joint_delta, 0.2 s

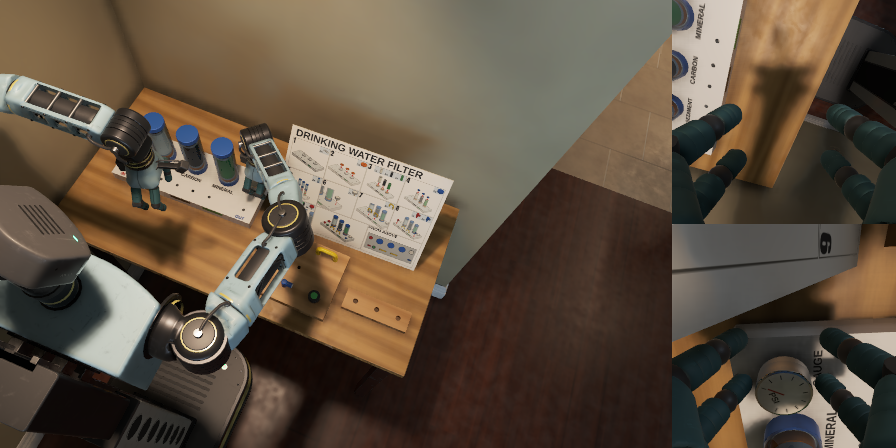R joints 86 15 -109 60 -83 71 46, 568 -100 62, 0 0 -100, -100 2 0, 47, tips 19 -32 131, 19 32 131, -19 31 131, -19 -32 131. L joints 120 27 -95 115 -62 87 -74, 341 32 311, 0 -1 -100, -94 -33 0, 56, tips 19 36 130, 19 -36 131, -19 -36 131, -19 36 131. Torso joints 680. Base. Camera -35 -456 1322, 41 9 -91, 36 -93 8

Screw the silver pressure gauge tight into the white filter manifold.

R499498501495499500472501t500499500i500500500m500500500r500500500 L500500500500500500500501t500501500i500499500m500500500r500500500 B500500500
